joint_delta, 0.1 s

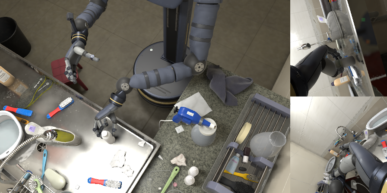R joints 16 18 -21 114 38 -32 82, 570 -28 285, 27 96 1, 96 -27 -3, 96, tips 15 -12 123, 21 106 124, 4 106 125, -13 107 122, -28 104 102. L joints 38 16 -49 79 -17 -48 -9, 713 134 84, 67 56 -48, -65 76 -2, 29, tips 14 -24 124, 23 -67 125, 6 -70 126, -10 -43 56, -22 -42 51. Torso joints 710. Camera 782 466 1029, -29 -28 -91, -55 83 -8

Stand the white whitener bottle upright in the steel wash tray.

L495498501493490511509486t503474492i499511497m499514495r500500500l501501501
